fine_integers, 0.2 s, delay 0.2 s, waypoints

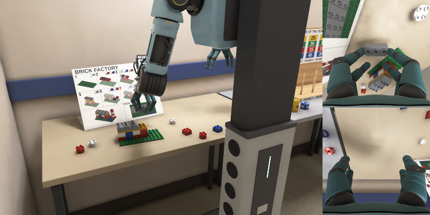R 367 -187 256, 0 0 -100, 0 100 0, 112, tips 19 -66 131, 19 66 131, -19 66 131, -19 -66 131. L 385 229 88, -5 7 -100, -83 -56 0, 43, tips 19 29 131, 19 -30 131, -19 -22 130, -19 22 130. Base. Camera -668 616 510, 85 -39 -35, -42 -91 -2
36684,-18664,25632,-8,-31409,-52,11170,1858,-6585,13116,1857,6570,13121,-1857,6570,13121,-1857,-6569,13121,38505,22912,8787,-27407,14451,1140,4342,1861,2927,13076,1857,-3035,13135,-1857,-2163,12994,-1857,2199,12981,0,0,0

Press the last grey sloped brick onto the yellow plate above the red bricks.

36671,-18582,25655,-9,-31421,-41,11170,1858,-6583,13117,1857,6567,13123,-1857,6567,13123,-1857,-6567,13123,37579,23019,12186,-20198,23158,807,2948,1861,2501,13038,1857,-2293,13019,-1857,-2183,13007,-1857,2252,12978,2,24,1
